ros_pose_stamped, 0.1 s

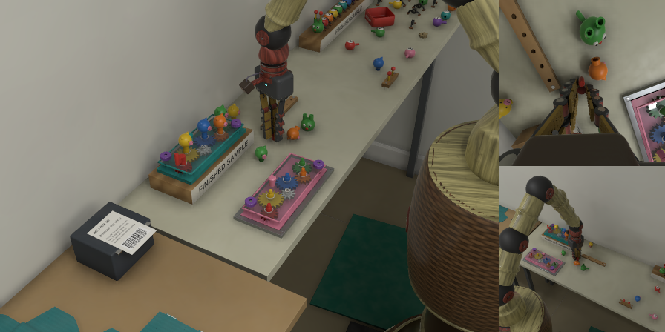R 565 -164 23, -2 0 -100, -81 58 1, 14. Base. Camera 247 1080 931, 23 -75 -62, -96 -28 -2
pose: {position: {x: 0.5654, y: -0.1637, z: 0.0228}, orientation: {x: 0.459, y: -0.889, z: -0.002, w: 0.008}}
gripper: {position: 0.0144}
base: {forward: 0.0000, left: 0.0000, turn_left: 0.000}

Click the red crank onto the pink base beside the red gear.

pose: {position: {x: 0.5656, y: -0.1638, z: 0.0262}, orientation: {x: 0.462, y: -0.887, z: -0.002, w: 0.007}}
gripper: {position: 0.0086}
